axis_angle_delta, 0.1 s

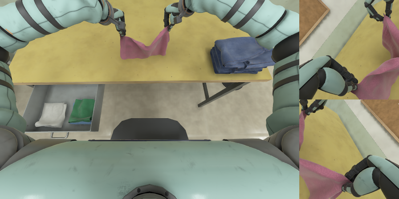R 586 -84 991, 7 5 -100, 84 53 9, 0, tips 8 33 104, 17 41 104, 2 46 105. L 543 117 1001, 9 -2 -100, -97 24 -9, 0, tips 11 -34 104, 18 -41 105, 3 -40 105. Base. Head 0 63. Camera 127 0 1323, 32 0 -95, 0 -100 0

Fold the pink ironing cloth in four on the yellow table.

right position: 0.1 -0.7 0.3; rotation: 0.00 0.01 -1.00 7.0; thumb: 0.9 3.4 -1.9; index: -0.1 -1.8 -1.1; middle: 0.2 -1.2 -0.6
left position: 0.9 0.0 -0.1; rotation: 0.00 -0.14 0.99 3.0; thumb: 0.6 -3.3 -1.9; index: -0.4 2.3 -1.3; middle: 0.1 1.2 -0.7
base: 0.0 0.0 0.0
head: 0.0 -0.1
